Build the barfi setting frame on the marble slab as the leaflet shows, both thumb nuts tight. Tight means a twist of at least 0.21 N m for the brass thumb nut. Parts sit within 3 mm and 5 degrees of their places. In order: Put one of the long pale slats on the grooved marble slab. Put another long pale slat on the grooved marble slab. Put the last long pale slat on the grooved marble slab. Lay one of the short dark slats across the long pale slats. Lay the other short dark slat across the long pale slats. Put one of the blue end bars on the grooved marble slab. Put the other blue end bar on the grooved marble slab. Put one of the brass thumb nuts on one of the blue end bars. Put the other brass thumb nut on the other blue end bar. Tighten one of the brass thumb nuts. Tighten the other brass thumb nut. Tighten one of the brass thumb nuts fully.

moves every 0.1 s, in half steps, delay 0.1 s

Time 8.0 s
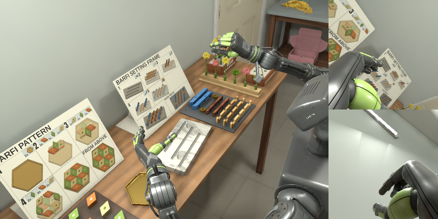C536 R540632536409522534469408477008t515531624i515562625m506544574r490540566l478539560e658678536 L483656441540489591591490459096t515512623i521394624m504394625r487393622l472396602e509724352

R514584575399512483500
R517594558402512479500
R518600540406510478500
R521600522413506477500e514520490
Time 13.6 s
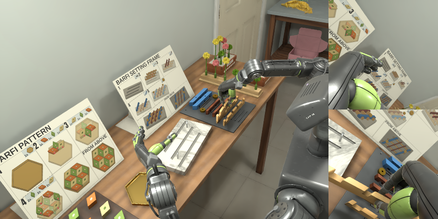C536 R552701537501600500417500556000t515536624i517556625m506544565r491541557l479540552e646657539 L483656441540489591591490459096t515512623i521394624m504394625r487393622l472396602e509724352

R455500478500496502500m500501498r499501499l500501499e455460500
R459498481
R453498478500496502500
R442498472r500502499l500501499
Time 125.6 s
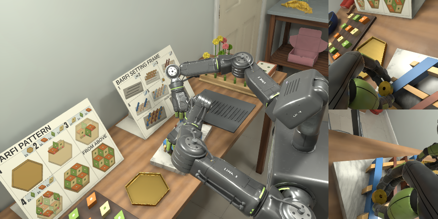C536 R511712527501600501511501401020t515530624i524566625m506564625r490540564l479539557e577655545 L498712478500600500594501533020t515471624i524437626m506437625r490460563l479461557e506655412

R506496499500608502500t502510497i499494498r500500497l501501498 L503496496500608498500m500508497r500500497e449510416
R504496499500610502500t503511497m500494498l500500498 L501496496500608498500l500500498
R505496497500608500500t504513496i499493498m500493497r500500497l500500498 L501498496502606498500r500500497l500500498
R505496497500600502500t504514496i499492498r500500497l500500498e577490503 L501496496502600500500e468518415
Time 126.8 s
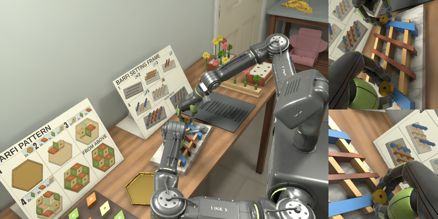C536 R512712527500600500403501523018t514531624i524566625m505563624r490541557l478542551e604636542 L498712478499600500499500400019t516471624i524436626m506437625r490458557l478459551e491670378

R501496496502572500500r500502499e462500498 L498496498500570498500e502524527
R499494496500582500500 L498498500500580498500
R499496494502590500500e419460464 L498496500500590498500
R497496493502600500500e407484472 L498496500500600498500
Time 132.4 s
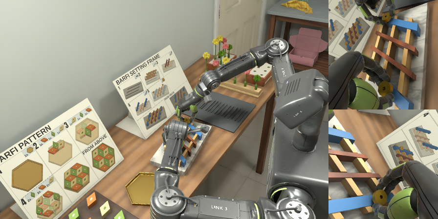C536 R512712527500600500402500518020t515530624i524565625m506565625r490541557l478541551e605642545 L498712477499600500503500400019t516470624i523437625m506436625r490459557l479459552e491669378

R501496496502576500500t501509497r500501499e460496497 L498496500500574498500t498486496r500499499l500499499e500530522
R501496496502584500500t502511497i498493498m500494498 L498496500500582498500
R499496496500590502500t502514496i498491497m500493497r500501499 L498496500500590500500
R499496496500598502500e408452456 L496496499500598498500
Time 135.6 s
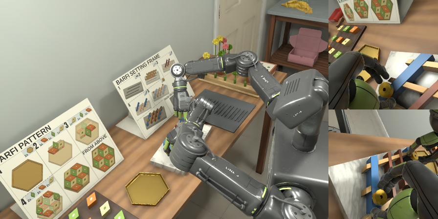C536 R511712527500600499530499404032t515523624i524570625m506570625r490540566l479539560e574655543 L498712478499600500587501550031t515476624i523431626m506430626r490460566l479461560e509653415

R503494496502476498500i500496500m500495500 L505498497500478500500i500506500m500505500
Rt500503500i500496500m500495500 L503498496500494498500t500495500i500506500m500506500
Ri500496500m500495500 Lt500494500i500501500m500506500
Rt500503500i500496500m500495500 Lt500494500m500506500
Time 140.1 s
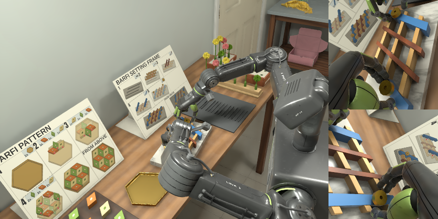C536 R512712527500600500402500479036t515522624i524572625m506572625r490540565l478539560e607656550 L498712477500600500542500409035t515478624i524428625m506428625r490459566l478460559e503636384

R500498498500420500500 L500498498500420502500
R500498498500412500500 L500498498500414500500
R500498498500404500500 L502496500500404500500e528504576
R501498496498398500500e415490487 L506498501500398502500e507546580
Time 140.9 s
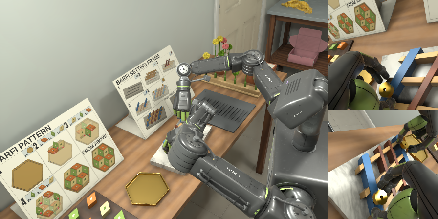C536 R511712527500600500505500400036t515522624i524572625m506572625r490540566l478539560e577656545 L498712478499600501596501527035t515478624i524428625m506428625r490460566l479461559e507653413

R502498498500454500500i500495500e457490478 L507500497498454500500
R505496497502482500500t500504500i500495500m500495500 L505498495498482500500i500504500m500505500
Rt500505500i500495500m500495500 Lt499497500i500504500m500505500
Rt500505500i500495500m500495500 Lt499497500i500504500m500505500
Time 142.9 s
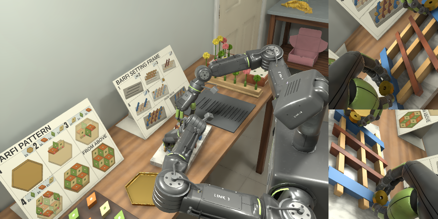C536 R511712527501600500408501461020t516530624i524564625m507564625r490541557l479540552e606650548 L498712477499600500559500419020t516471624i524436625m506436625r491459557l479459552e493661382

R502496500502568500500r500502499l500501499 L500498498500566500500t499487496i499506498m500508497
R502496498500566500500 L500498498502564500500i499505498r500499499l500499499
R502496498500566500500e479438466 L500498498502566498500t499489497i499504499m500506498
R502496498502566500500e477470482 L500498498500566498500
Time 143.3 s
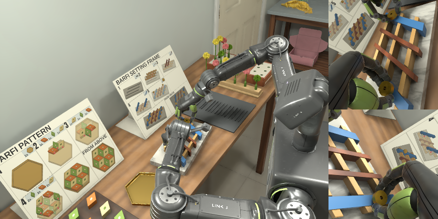C536 R511712526501600499400501510020t516529624i524564625m507564625r490543556l478541551e604635541 L498712477500600501513501401020t516471624i524436625m506436625r490458556l478458551e491668378

R502496498502566500500e474500500 L500498498500566500500t499487497i499505499m500507498r500499500
R502496498502574502500e458496495 L500498500500572502500t499485496i499506498m500508497e503524529
R503496496502584500500 L500498500500584502500t499487496m500507497
R501496496502594500500e418474470 L500498500502596500500t499484495m500508497
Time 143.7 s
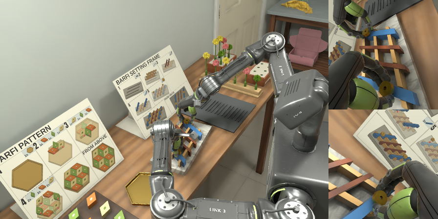C536 R512712526500600499419500559020t516529624i524564625m507564625r490543556l478541551e595632539 L498712478500600500462500408020t516471624i524437625m506437625r490457556l478458551e492674384

R499496496500602500500e411508485 L498498500502602500500t499483495
R501496496500606502500e408528490 L500498500500606500500i499507498e536492608
R501498496500604500500e410526483 L502500500500606500500t498484495e551468616
R501498496500594500500t501512497i499494499m499493498 L502500500500596500500t498488497i499505499m500507498e563456616
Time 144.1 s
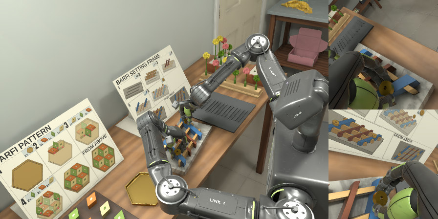C536 R511712526500600500481500598020t515529624i524563625m507564625r490543556l478541551e576635535 L498712478501600500409501459020t516471624i524436625m506436626r490457556l478458551e499673405

R501496494500556500500t500504499i500498499m500498499 L502498500500556502500t499496499i499502500m500502499
R501496494500510500500t500499500i500501500m500501500 L502498498499510504500t500501500i500499500m500499500
R501498496500456500500t500496500i500503500m501503500 L500498498497458504500t499503500i500497500m500497500
R502496498500416500500t500494500i500504500m500504500 L501498496498418502500t499505500i500495500m500495500
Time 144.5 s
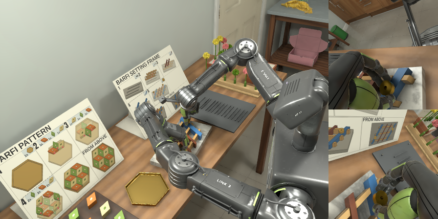C536 R511712526500600500509500600022t515528624i524565625m507566626r490543556l478541551e573635534 L498712478501600501401501486023t517473624i524435625m506435626r490457556l478458551e501670409

R504496499500400500500t500492500i500508500m500506500r500498504l500500503e587526551 L501498494500400502500t499507500i499493500m500492500r500502503l500502504e449492386
R504496499500396500500t500495500i500506500r500499504l500499503 L501498494500394502500t499505500m500494500r500503504l500501503
R504498501500394500500t500498500r500498507l501498506 L503498496500392500500t499502500i500498500r500501505l501502506e478458405
R504498501500398500500l500499504 L503498496500396500500r500501503l500501503e495432424
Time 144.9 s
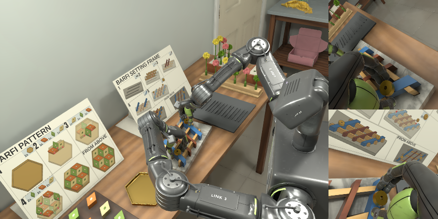C536 R512712526500600500439501580036t515521624i524572626m507572626r490541559l478541554e593643545 L498712478500600500436500424036t515479624i524428625m506428626r490459559l478459554e493665386

R502498500500408500500r500500504l500500503e577542525 L503498494500406500500i500501500l500500503
R500498500500418500500r500500502l500500502e554514507 L501498494502418500500r500500502l500500502
R500498500500424500500r500500502 L499500494502424500500r500500502e535400496
R500496500500430500500 L499500494500428500500l501500502
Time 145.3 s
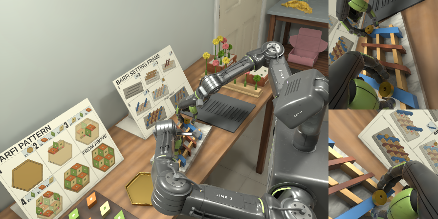C536 R512712527501600500403501525036t515521624i524572626m507572626r490541564l478540558e606649548 L498712478500600500497500400035t515478624i524428625m506428626r490459562l478460557e497646380

R502498500498430500500r500500502l501500501 L503496496500428500500r500500502
R502498500498430500500 L502498498500430502500r500500502e556424542
R500498500500428500500 L500498498500428502500r500500502l500501501e534464538
R498498498500424500500l500499501 L501498496500424500500e510500534
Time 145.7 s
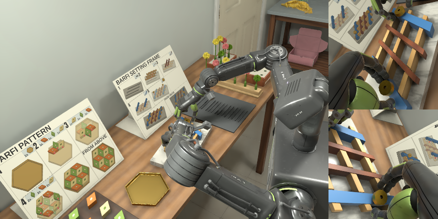C536 R512712527501600500404501474036t515521624i524572626m507572626r490541566l479540559e606654550 L498712478499600500547500412035t515478624i524428625m506428626r490459565l479460559e507631387

R499498496500420500500 L500498498500420500500r500500501e501518541
R501498496500412500500 L502498498500412500500e512514559
R500498498500404500500 L504498501500404502500e512526573
R500498498498398502500 L506498503500398502500e499558577
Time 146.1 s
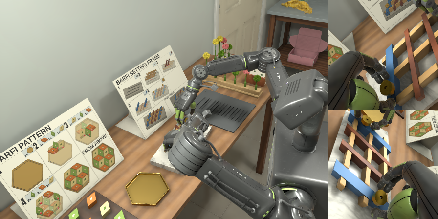C536 R511712527501600501437501423036t515521624i524572626m507572626r490541566l478539560e595656550 L498712477500600500590501456035t515478624i524428625m506428626r490460566l478461560e508635398

R498498498498392502500 L504498501500394500500e490588580
R499500496500392500500 L502498498500392500500e496604581
R499498496500396500500t500505500i500495500m500495500e403490463 L502500498498396500500t500495500i500505500m500506500e509600577
R503498496500426498500i500494500m500494500 L507502497498426500500
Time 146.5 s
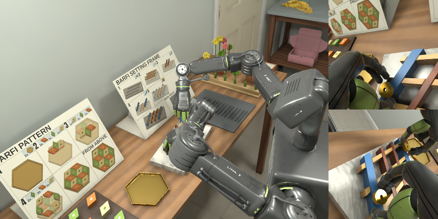C536 R511713527500600500510500400036t515522624i524572626m507572626r490541566l478539560e575655544 L498712478499600501595501532035t515478624i524428625m506428626r490459566l478461560e508654414

R502496498502464498500i500494500 L507500497498464500500t500495500i500505500m500506500
R504498499502488500500t500504500i500494500m500494500 L505498497500488500500t500496500i500505500m500506500
Rt500504500i500499500m500494500 L503498496500496498500t500496500i500505500m500506500
Rm500494499 Lt500496500i500501500m500501499
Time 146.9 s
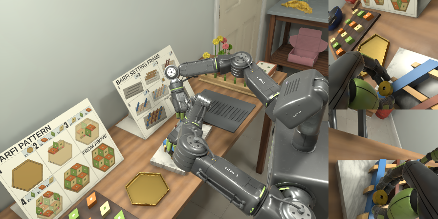C536 R511712527500600500535500406024t515527624i524566626m507565626r490541566l478539560e571654542 L498712478499600500584501555023t515472624i524434626m506434626r490459566l478461560e509657417

Rt500499500i499497499m499498499 L502500498t500498499i500503499m500503498
R502498500502504498500t500505499i499493499m499496498r500500499l500501499 L502500498500506500500t501491497i499505498m500506497r500500499l501500499
R502498500502540500500t501512497i499490498m499493497r500500497l501500497 L502500498500542500500t501486496i499509498m500510497r500500497l501500497
R502498500502584500500t502517495i499489497m500490496 L501498496500582500500t501484495i498510497m500510496
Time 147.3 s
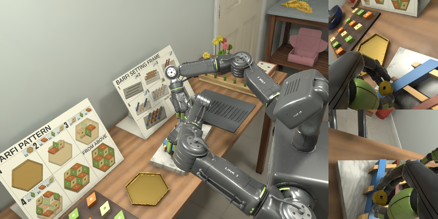C536 R511712527500600500531500405021t515528624i524565626m506564626r490541566l478539559e574654543 L498712478500600500586500551021t515471624i524435625m506436625r490460565l479461559e508656415

R502496500500606500500r500500497l501501497 L503498496500604500500m500509497r500500497e453494421
R502496500500610502500t503516495i498489496m500490496r500500497l501501497 L503498496500608498500t501484495m500508497r500500497l501499497e448516412
R504496499502610502500i498489497 L501496496500608498500
R504496499502608502500r500500497l500500498 L501496496502606498500r500500497
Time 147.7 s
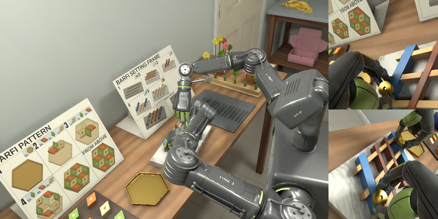C536 R511713527501600500457501410019t514530624i525564626m507563625r490541562l479540555e594654549 L498712478500600499597500477020t516471624i524436625m506437625r490460561l479461556e498658397

R502496498500598502500r500500497l500500498 L501496496502596498500r500500497l500500498
R502496498500588502500e552474493 L501496496502586500500e479520435
R502496498500582502500t504515496r500501497l500501498e534448481 L500496498500580500500r500499497l500500498
R502496498502572502500 L500496498500570498500
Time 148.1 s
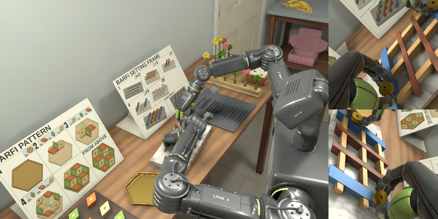C536 R511713527501600500409500459019t514530624i525564626m507563625r490540559l479540553e606648548 L498712478499600500560501420020t516470624i524436625m506437625r491460558l479460553e493662382

R502496498502566500500 L498496498502562498500
R503496496502562500500 L500496498502560498500r499499499l500499499
R503496496500562500500m499493497r499501499l500501499e472420451 L500496498500562498500
R503496496500562500500t502514496i498490497m499494498e473452467 L500496498500562500500
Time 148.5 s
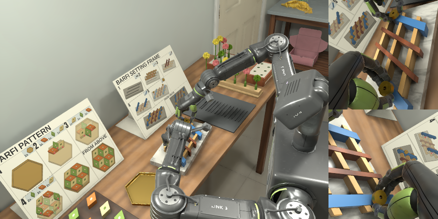C536 R511712527500600500400500506019t516529624i525564626m507562625r490541557l479541552e603631538 L498712477500600500516500401020t516471624i524436625m506437625r490458557l479460552e491668378

R503496496500562500500t502516495m499493497e477488492 L500496498502560500500t499484495r500498499l500499499
R503496496500562502500t502515496r500501499e475510506 L500496498502562500500e501522518
R501496496500574502500t502516495i497489496m500492497e459512505 L500498498500574500500
R501496494502588500500e435502491 L500496500500586500500
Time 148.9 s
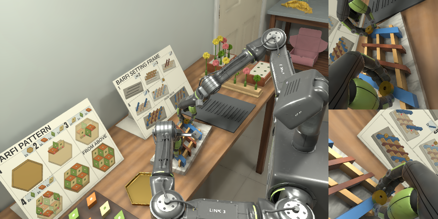C536 R512713527500600499414500550019t515530624i525564626m506562625r490542556l478542551e597630538 L498712477500600500470500405020t516471624i524436625m506437625r490457556l478458551e491674382

R499496494502598500500t502514496m500493498e417510490 L500496500500598500500
R499496494500604500500t503516495m500493497e409530497 L500498500502606500500
R499496496500606502500m500492497e408530490 L500498500500608500500e542480611
R499496496500604502500e414528481 L502500500500604500500e557456619
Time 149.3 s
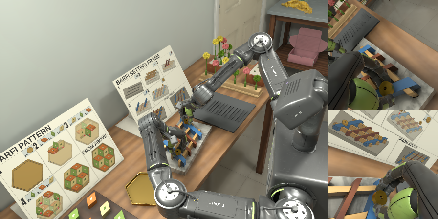C536 R512713526500600500470500595019t514530624i524564625m506562625r490543556l478542551e579635536 L498713478501600501414501449019t516471624i524436625m506437625r490457556l478458551e497675401

R499496496500580500500t502509498i499494499m500496499 L500498500500580502500t499491498i499505499m500504499
R499496496t500501500i500499500m500499500 L500496500500538502500t500499500i500501500m500501500
R499496496498488500500t500498500i500502500m500502500 L500498498500488502500t499502500i500498500m500498500e493492493
R499496496498440500500t500496500i500504500m500504500 L501498496498440502500t499504500i500497500m500496500
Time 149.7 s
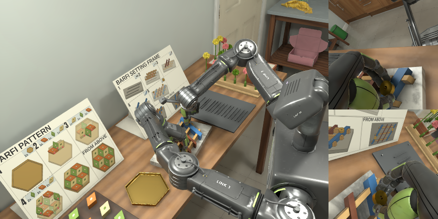C536 R512713526500600500513500599021t514529624i524565626m506563626r490543556l478542551e572637534 L498712478501600501400501490021t517472624i524434626m506437626r490457556l478458551e502670411

R500496498498408500500t501492499i500507499m500510499r500499502l500499501e577518548 L501498494498410502500t499507500i500494500m500490500r500501502l500501501
R502496498500396500500t501493500i500507499m500509499r500497503l500499503 L501496492500396502500t499507500m500492500r500502504l500501503
R504498499500394500500t501496500i500504500r500498506 L501498494500392502500t499504500r500504505l501502506
R506500499498396500500m501501500r500499504l501498506 L503500494500394500500r500502506e483458412
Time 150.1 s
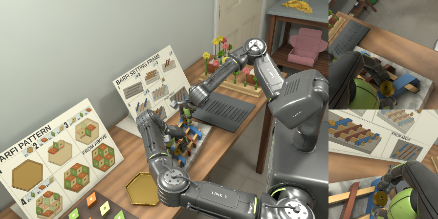C536 R511712526501600500449500586036t515521624i524572625m506573625r490541558l478541553e590642544 L498712478500600500427500431035t515478624i524429626m506428625r490458558l478459552e493668389

R504498501498400500500t500501500r500500503 L503498496500400500500r500500504l500501502e499426433
R502498502500412500500i500499500r500500502l500500503e569546522 L503498496502410500500r500499503l500500502
R502498502500422502500m500499500r500500502l500500502e550518506 L501498496502420500500r500500502
R500498500498426502500r500500502l500500502 L499500494500426500500r500500502
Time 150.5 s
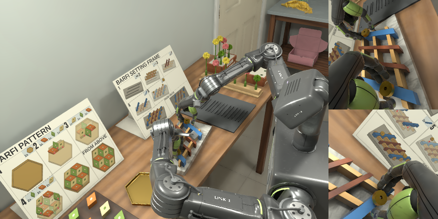C536 R512712527501600500405501533036t515522624i524572626m507572625r490540563l478540558e605650549 L498712478500600500489500401036t515479624i524428626m506428625r490459563l478461557e495651379

R500496498498430500500r500500502 L501498496500430500500r500500502l500500502e547402524
R502500500500432500500r500500502 L503498496500430500500r500500502e551414533
R500498500500430500500r500500502 L503498496500428500500e533454532
R500498498500426500500 L503498496500426500500l501500501e511496530
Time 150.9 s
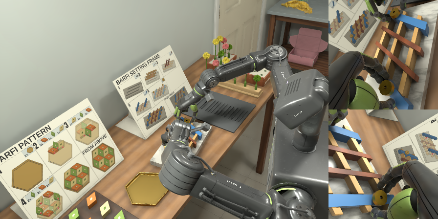C536 R512712527501600500402501481035t515522624i524572626m506572625r490540565l478539559e607655550 L498712477500600500540500408036t515479624i524428626m506428625r490460566l478461559e504635384

R499498496500424500500 L500498498500424502500
R501498496500418500500 L500498500500418502500
R502498498500408500500 L502498500500408502500e528496572
R500498498498400500500 L504498501500400500500e508536574
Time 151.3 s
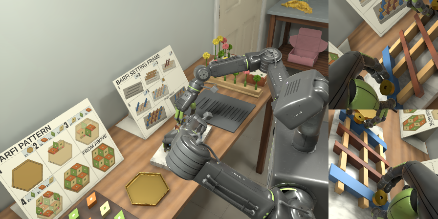C536 R512712527501600501428501430035t515522624i524572626m506572625r490540566l478539559e598656550 L498712478499600500584501446036t515479624i524428626m506428625r490460566l479461560e508634396

R498498498498394500500 L504500501500396500500e493572576
R499500496498392500500e401490475 L504500499500394500500e493596578
R499500496500394500500 L504498499500394500500e502608584
R501496496500408500500t500504500i500494500m500495500 L506500499498408500500t500495500i500506500m500505500e514588571
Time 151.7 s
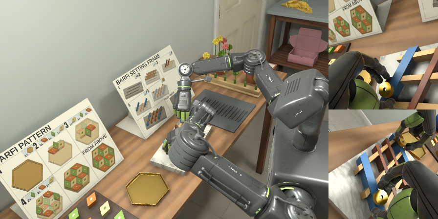C536 R511713527500600500499500400035t515522624i524572626m506572625r490540566l478539559e578655545 L498712478499600501598501521036t515479624i524428626m506428625r490460566l479461560e507652411

R502496498500442500500 L507502497498442500500
R502498498502474500500t500504500i500494500m500495500 L505500497498474500500i500507500m500505500
Rt500503500i500494500m500495500 Lt500496500i500507500m500505500
Rt500503500i500494499m500495500 Lt500497500i500507500m500505500
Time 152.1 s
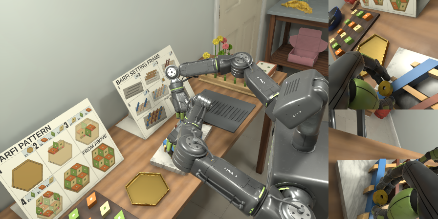C536 R511713527500600500535500406026t515526624i524566626m506567625r490540566l478539559e571655542 L499712478499600499584501555026t515474624i524434626m506433626r490460566l479461560e509657417

Rt500503500i500499499m500495500 Lt500496500i499501499m500501499
Rt500504500m500501500 Lt500496500m500500499
R502498500500516500500t500504499i499495499m500497499r500500499 L504498499500514498500t500495499i499506498m500504499r500500499
R502498500500558500500t501510497i499491498m500494497r500500497l501500497 L503498496500548498500t501490497i499511498m499508498r500500497l500500497
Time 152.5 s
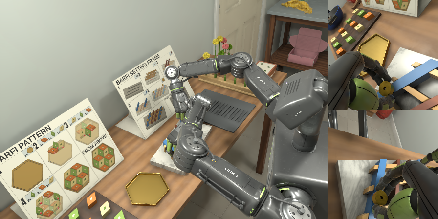C536 R511713527500600500534500406023t515528624i524565625m507566626r490540566l478539559e572655543 L499712478499600499584501554022t515471624i524435626m507433625r490460566l479461560e509657417

R502496498502594500500t501510497i498490498m499492497 L501498496502578500500t501485495i498515496m499511496
R502496498502608500500t501511497i498490498m499491497r500500497 L503498496502592500500r500500497
R502496500502612502500t501513496i498490497m499491496r500500497l501501498 L503496496500594498500t500484495i498512497m500508497r500500497l501500498e456512426
R502496500502610502500t502514496m500491496l501501498 L503496496500590498500l501499498
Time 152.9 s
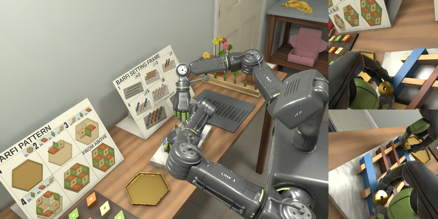C536 R511713527501600501468501405020t515529624i524563626m506565625r490540563l479539557e591655549 L498712478499600500600501500019t516471624i524438626m506436625r490460563l479461557e500657403

R502496500500602502500r500500497l500500498 L501496494500586500500r500500497l501499498
R502496500500592502500r500500497l500500498 L501498496500578500500r500500497l500500498
R502496500502584502500e544468491 L501498496500570498500
R502494498502578502500r500501497l500501498 L501498496502564498500t500484495r500499497l500500498
